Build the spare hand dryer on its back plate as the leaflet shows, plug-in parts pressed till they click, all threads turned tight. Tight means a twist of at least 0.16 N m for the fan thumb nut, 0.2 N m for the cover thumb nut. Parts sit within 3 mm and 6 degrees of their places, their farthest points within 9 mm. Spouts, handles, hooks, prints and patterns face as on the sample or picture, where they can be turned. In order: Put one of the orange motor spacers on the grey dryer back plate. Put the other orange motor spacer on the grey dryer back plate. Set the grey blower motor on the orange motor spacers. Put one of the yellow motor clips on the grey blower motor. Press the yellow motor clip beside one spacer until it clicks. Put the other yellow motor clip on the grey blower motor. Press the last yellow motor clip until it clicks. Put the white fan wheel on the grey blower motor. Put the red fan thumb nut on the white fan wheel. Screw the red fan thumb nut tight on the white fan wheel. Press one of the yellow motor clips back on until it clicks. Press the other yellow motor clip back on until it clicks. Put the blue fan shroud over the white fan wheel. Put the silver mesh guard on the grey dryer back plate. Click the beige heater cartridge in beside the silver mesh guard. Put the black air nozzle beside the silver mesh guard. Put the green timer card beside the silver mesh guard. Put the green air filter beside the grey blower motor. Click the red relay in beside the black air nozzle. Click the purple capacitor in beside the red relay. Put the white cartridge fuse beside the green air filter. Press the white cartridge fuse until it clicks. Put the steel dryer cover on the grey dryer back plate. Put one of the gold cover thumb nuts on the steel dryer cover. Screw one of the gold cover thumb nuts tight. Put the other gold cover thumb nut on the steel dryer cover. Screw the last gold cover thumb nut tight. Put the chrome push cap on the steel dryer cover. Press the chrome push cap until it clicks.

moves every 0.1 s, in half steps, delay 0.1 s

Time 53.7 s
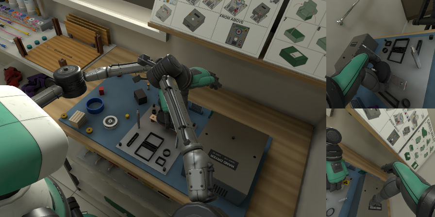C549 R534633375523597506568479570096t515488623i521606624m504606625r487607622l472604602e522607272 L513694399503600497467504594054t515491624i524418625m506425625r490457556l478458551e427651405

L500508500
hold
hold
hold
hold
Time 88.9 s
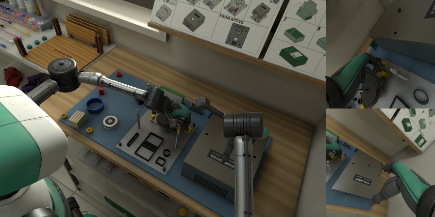C549 R559642337500600500566500575096t515488623i521606624m504606625r487607622l472604602e528621240 L526695392500600500412500453023t515473625i524435625m506434625r490459562l479461556e423645408

Lr500501504l500499503
Ll500500502
Lr500500501
L499496499t500502500i500497500m501498501
L499478499t500506500i500494500m501494501
L501462501
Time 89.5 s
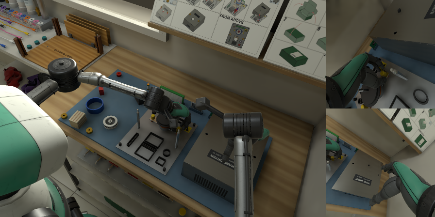C549 R559642338500600500566500575096t515488623i521606624m504606625r487607622l472604602e528621240 L526693392500600500412500453026t515474625i524432625m506432626r490460566l478461559e423645408

L511468506
L519488512
L525500515e517494492
L524502513
L515500510
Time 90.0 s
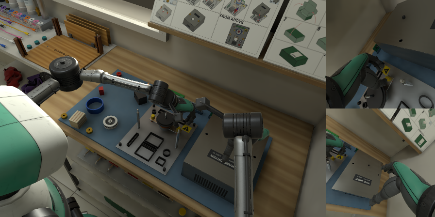C549 R559642337500600500566500575096t515488623i521606624m504606625r487607622l472604602e529621240 L530689395500600500412500453034t515478625i524429625m507428626r490460566l478461559e426643406

L506502503
L500508500
L499510499
L500510500
L499508501
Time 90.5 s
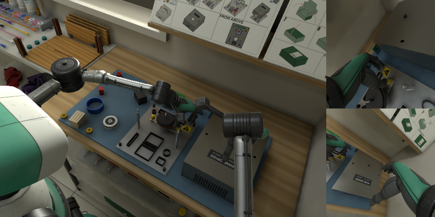C549 R559642337500600500566500575096t515488623i521606624m504606625r487607622l472604602e528621240 L531691395500600500412500453034t515478625i524429625m507428626r490460566l478461559e427643406

L499506501
hold
hold
hold
L500510500
L500516500t500500499
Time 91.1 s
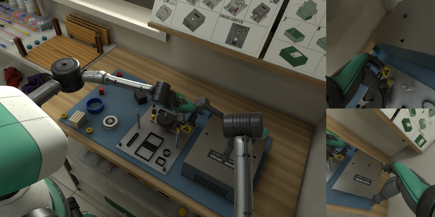C549 R559642337500600500566500575096t515488623i521606624m504606625r487607622l472604602e528621240 L531691395500600500412500453034t515478625i524429625m507428626r490460566l478461559e427644406

L499522501
L499528501
L500532503t500498500
L500534503t500498501
L500536503
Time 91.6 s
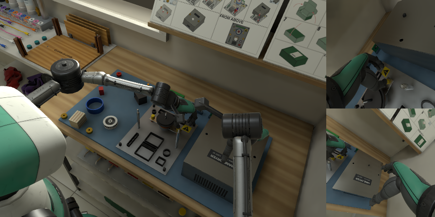C549 R558642337500600500566500575096t515488623i521606624m504606625r487607622l472604602e528621240 L531692394500600499412500453035t514479623i524429625m507428626r490460566l478461559e427644406

L500534503
L501528504501498499500t501498501
L500520506t501498501
L498512504t502497501
L500506503t502497501
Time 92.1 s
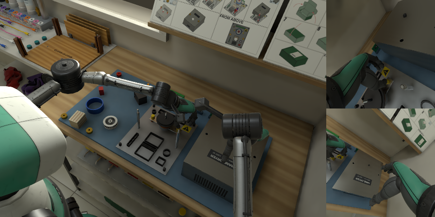C549 R559642337500600500566500575096t515488623i521606624m504606625r487607622l472604602e529621240 L531692395500600499412499452035t514479624i524429625m507428626r490460566l478461559e427644406

L500504503
hold
hold
hold
L500496500t500496499i500501500m500502499
L499488499t500492499i499503500m500504499r500500499l501500499
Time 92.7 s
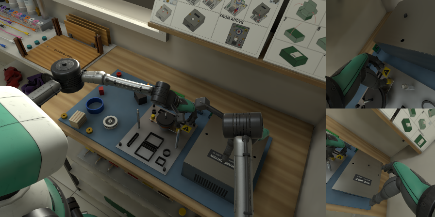C549 R559642337500600500566500575096t515488623i521606624m504606625r487607622l472604602e528621240 L531691395500600500412500452034t515478625i524429625m507428626r490460566l478461559e427644406

L490488493t500489497i499505499m499506498r500500497l501500497
L479494487t501487497i499507499m499506498e484490507
L472498485t500503500i500502500m500501500r500500501l500500501
L473500487t500503501
L483506491t499509502i501498501l500500502
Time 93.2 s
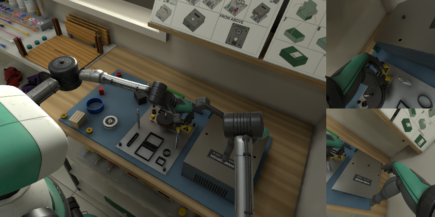C549 R559642337500600500566500575096t515488623i521606624m504606625r487607622l472604602e528620240 L527690393501600500412501452018t516468623i523434625m506434624r490460564l479461558e423643408

L496506498m500499501l500500501
L500510500
L500516500
L500520497
L499520499
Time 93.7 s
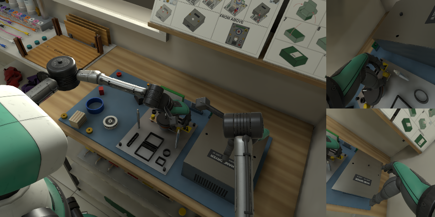C549 R559642337500600500566500575096t515488623i521606624m504606625r487607622l472604602e528620240 L526692392501600500412501452026t515474624i524433626m506432625r490460566l479461559e422644408

L500512500
hold
hold
Lt500497500i500504500m500503500
Lt500495500i500506500m500505500
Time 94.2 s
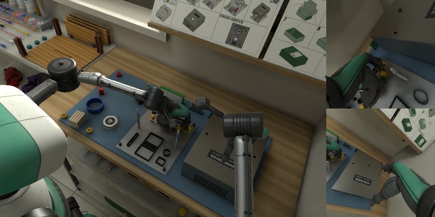C549 R559642337500600500566500575096t515488623i521606624m504606625r487607622l472604602e528620240 L526695392501600500412500452026t515474624i524433626m506433625r490460566l479461559e423645408

Lt500495500i500506500m500505500
Lt500495500i500507500m500505500
Lt500496500i500506500m500505500
Lt500496500i500507500m500505500
Lt500501500m500505500
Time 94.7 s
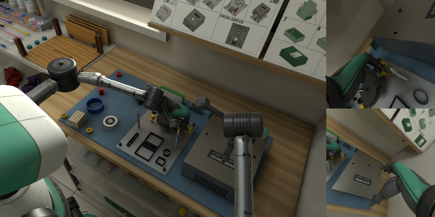C549 R559642337500600500566500575096t515488623i521606624m504606625r487607622l472604602e528620240 L526695392501600500412500452011t515468625i524442626m506441625r490460566l479461559e423645408

Li499502499m500505500
Lm500506500
Lt500496499i499505498m500501499
Lt501491498i499508498m500503498r500499499l500500499
Lt501487497i498510498m499504497r500500497l501500497
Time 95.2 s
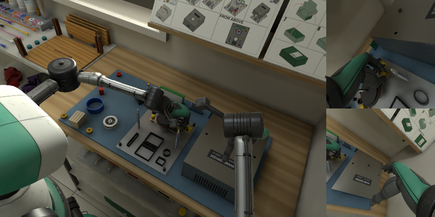C549 R559642338500600500566500575096t515488623i521606624m504606625r487607622l472604602e528620240 L526695392501600500412500452009t515468624i525444626m506444626r490460566l479461559e423645408

Lt501490498i498508498
Lr500500497
Lm500504498r500500497l501500497
Lt501491497
Lr500500497
Lt501490497i498508497r499500497l500500498
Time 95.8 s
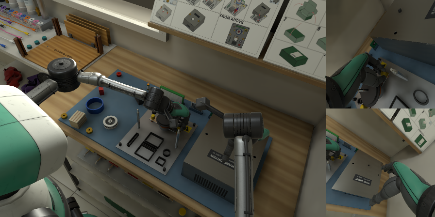C549 R559642337500600500566500575096t515488623i521606624m504606625r487607622l472604602e528620240 L526695392501600500412501452007t515467624i524445626m506445625r491460560l480461554e423645408

L497498500
L497496500t501489497i498509497m500504498r500499498l500499498
Lt501490497r500499498
L499496499t501489497l500499499
Lt501488497i497510496m500505498r499499499l500499499
Lt501487496
Lt501491497i497508497m500504498
L500498500t500497499i499503499m500501499
L500500500t500501500i500499500m500499500r501501500l500501500
Lt500501500
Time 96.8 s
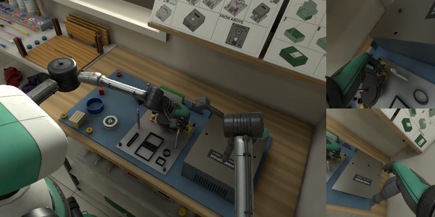C549 R559642337500600500566500575096t515488623i521606624m504606625r487607622l472604602e528620240 L526695392501600500412500452009t515468625i525443627m506444625r490459557l478460551e423645408

Lt500502500i500498500m500498500
Lt500502500i500498500m500497500
Lt500505500i500493500m500493500r500500501l501500501
Lt500505500i499489499m500491500r499500503l501501503
Lt500502500i499492499m500494500r499500507
Li499497499l500501505
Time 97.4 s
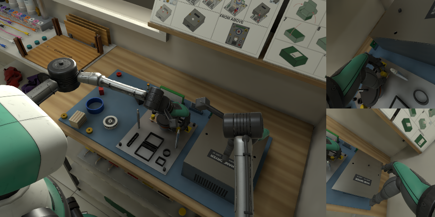C549 R559642337500600500566500575096t515488623i521606624m504606625r487607622l472604602e528620240 L526695392501600500412500452023t515473625i524435626m506435625r490460559l479461553e423645408

Lr500500504l500500504
Lr500500502
Lt500499500r500500502l500500502
hold
Ll500500502
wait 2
L499488499t500506500i500495500m500494500
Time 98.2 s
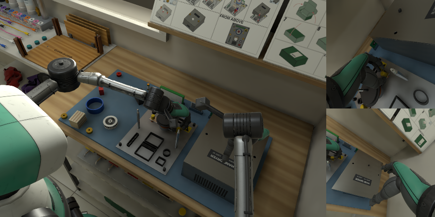C549 R559642337500600500566500575096t515488623i521606624m504606625r487607622l472604602e528620240 L526695392501600500412500452023t515472625i524434625m506434625r490460566l478461559e423645408

L496474498500502500500t500511500i500489500m500489500
L483452502500506500500t500516500i500485500m500484500
L466438505500512500500t500518500i500483500m500483500
L443434510500520500500t500515500i500486500m500486500e441472523
L425436514501528501500m500491500
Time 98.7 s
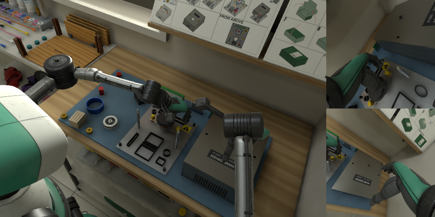C549 R559642337500600500566500575096t515488623i521606624m504606625r487607622l472604602e528620240 L521684392501600500409501458058t515490625i524416626m507416626r490460566l478461560e416640411

L413438516499532501500i500496500
L412440515499532501500
L409446515499532501500
L406452514499534501500
L402464516499536501500
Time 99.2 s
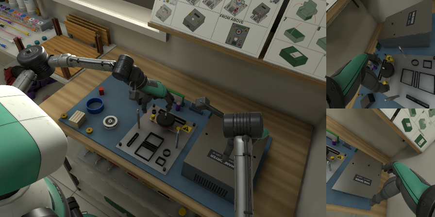C549 R559642337500600500566500575096t515488623i521606624m504606625r487607622l472604602e528620240 L499669396501600500401501484071t515497625i524410626m507410626r490460566l478461560e392638415

L398476517500538500500
L395492517499538501500
L396504516500538503500
L399516516500538503500
L405526516499536501500
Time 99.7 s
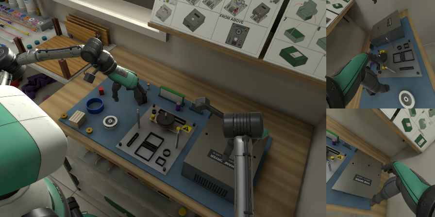C549 R559642338500600500566500575096t515488623i521606624m504606625r487607622l472604602e528621240 L472666400500600501401500517071t515497625i524410626m507410626r490460566l478461560e366640411

L422542513499528501500
L445556511499520501500
L467566506499512501500
L484572504499506501500
L496574501
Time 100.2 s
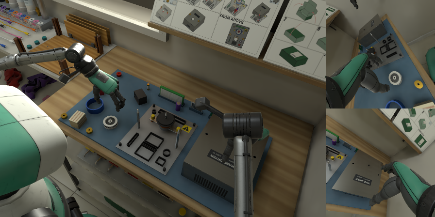C549 R559642337500600500566500575096t515488623i521606624m504606625r487607622l472604602e528620240 L457679403500600500407500536071t515497625i524410626m507410626r490460566l478461560e353641404

L500570500
L500552500
L497534500
L499516499
L500506500
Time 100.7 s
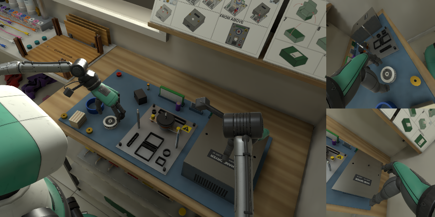C549 R559642338500600500566500575096t515488623i521606624m504606625r487607622l472604602e528620240 L456693403499600500407499536071t515497625i524410626m507410626r490460566l478461560e352642404

hold
hold
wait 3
L499504496
L499512493
L497520494499500499500
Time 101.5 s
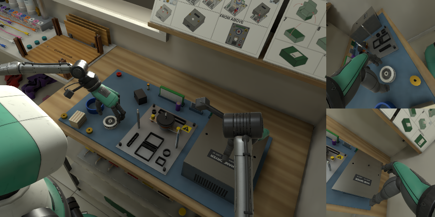C549 R559642337500600500566500575096t515488623i521606624m504606625r487607622l472604602e528620240 L456694403499600500407499537071t515497625i524410626m507410626r490460566l478461560e352643404

L499522496
L499520499
L501516499
L500510500
hold
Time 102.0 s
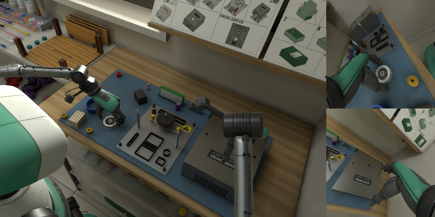C549 R559642337500600500566500575096t515488623i521606624m504606625r487607622l472604602e528620240 L456699402500600500407500537071t515497625i524410626m507410626r490460566l478461560e352643404

hold
Lt500498500i500502500m500503500
Lt500496500i500504500m500505500
Li500504500
Lt500496500i500504500m500505500
Lt500496500i500504500m500505500
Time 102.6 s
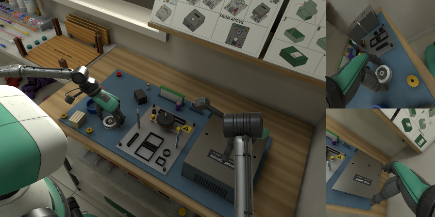C549 R559642337500600500566500575096t515488623i521606624m504606625r487607622l472604602e528620240 L456699402500600500407500537064t515493625i524414626m506414626r490460566l478461560e352643404

Li500504500m500505500
Lt500496500i500505500m500505500
Lt500496500i500505500m500505500
Lt500496500i500505500m500506500
Lt500501500i500505500m500501500
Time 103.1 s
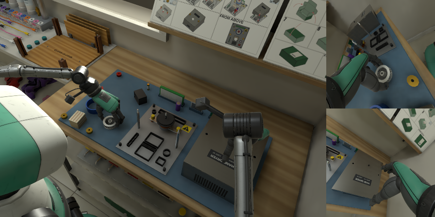C549 R559642337500600500566500575096t515488623i521606624m504606625r487607622l472604602e528620240 L456699402500600500407500537052t515489625i524421626m506421626r490460566l478461560e352643404

Li500505500
Lt500499500i500501500m500502500
Lt501492500i500502500m500504499l501500499
Lt501486499i499504499m500507498r500500497l501500497
Lt501483498i499506499m500507498
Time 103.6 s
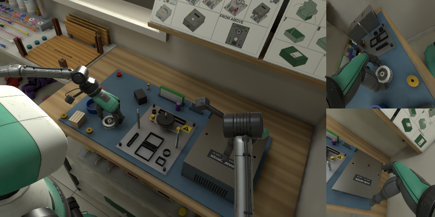C549 R559642337500600500566500575096t515488623i521606624m504606625r487607622l472604602e528620240 L456699402500600500407500537050t515489625i524423626m506423626r490460566l479461559e352643404

Lt501485498m500507498r500500497
Lt500484498i499508499m500508498r500500497l501499497
Lt500485498m500509498
Lr500500497
L500498500r500499497l500500498
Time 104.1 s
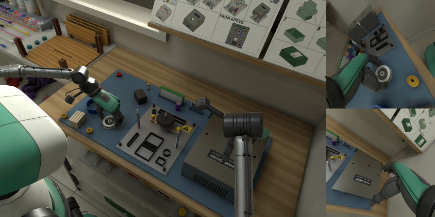C549 R559642337500600500566500575096t515488623i521606624m504606625r487607622l472604602e528620240 L456699402500600500407500537048t515488624i524424625m506424625r490460560l479460555e352643404

L500486500
L500470500m500508498r500499497l500500498
L500444500
L504420499
L523408498500496500500r499499499l500499499
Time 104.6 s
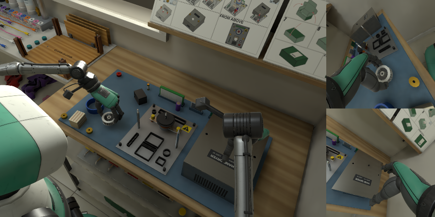C549 R559642338500600500566500575096t515488623i521606624m504606625r487607622l472604602e528620240 L457689402500600500407500536048t515488624i524424625m506424625r490459557l479460552e352642404

L545408496500492500500
L569418495500488500500e571492537
L585430494500486500500r500498499l500499499e585486538
L594440494501484501500
L598452493501482501500
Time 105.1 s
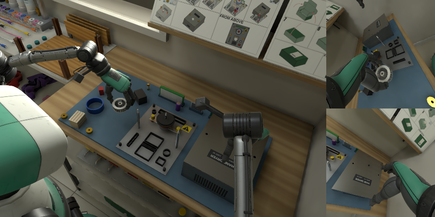C549 R559642338500600500566500575096t515488623i521606624m504606625r487607622l472604602e528620240 L475669401500600500403500526048t515488624i524424625m506424625r490457556l478458551e371640412

L603470493501482499500
L606488493501482499500
L608510492501480499500
L606526493501480499500e592494498
L594534494500484497500
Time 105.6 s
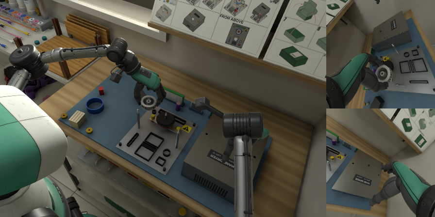C549 R559642338500600500566500575096t515488623i521606624m504606625r487607622l472604602e528621240 L502667399499600500400499509048t515488624i524424625m506424625r490457556l478458551e398638415

L575534498501486499500
L545532498
L516530499
L500520500
hold
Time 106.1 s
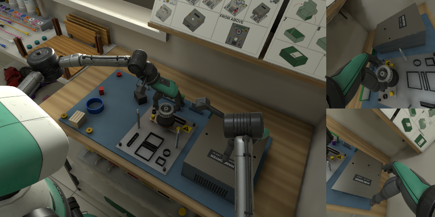C549 R559642337500600500566500575096t515488623i521606624m504606625r487607622l472604602e528621240 L513674398500600500400500503048t515488624i524424625m506424625r490457556l478458551e407639414

hold
hold
L500500500
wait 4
L500500500
hold
L500500500
hold
hold
L501502501
L503504503
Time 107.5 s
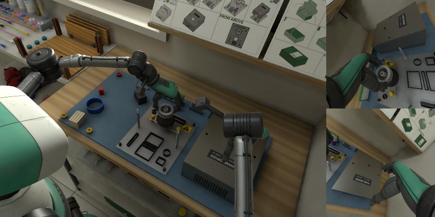C549 R559642337500600500566500575096t515488623i521606624m504606625r487607622l472604602e528621240 L513675399500600501400500503048t515488624i524424625m506424625r490457556l478458551e407639414

L503506503
L503506503
L503506503
L503504503
L500504503
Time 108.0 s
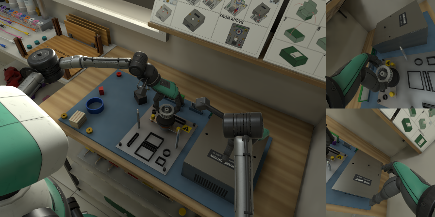C549 R559642337500600500566500575096t515488623i521606624m504606625r487607622l472604602e528621240 L514676400500600500400500503048t515488624i524424625m506424625r490457556l478458551e407640413

L500506503
L501508501
L500506500
hold
hold
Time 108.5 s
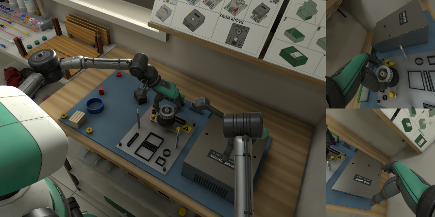C549 R559642338500600500566500575096t515488623i521606624m504606625r487607622l472604602e528621240 L514678400500600500400500503048t515488624i524424625m506424625r490457556l478458551e407641414

L500498500
hold
hold
L500506500
L500514500
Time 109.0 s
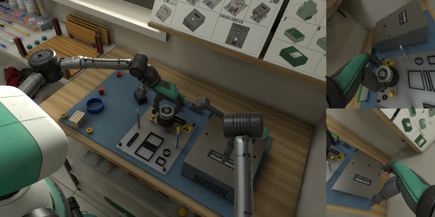C549 R559642337500600500566500575096t515488623i521606624m504606625r487607622l472604602e528621240 L514678400500600501400500503048t515488624i524424625m506424625r490457556l478458551e407641414

L500520500
L500524500499498499500
L499528499
L500530500500500500500t500483498i500506499m500506499
L501516501
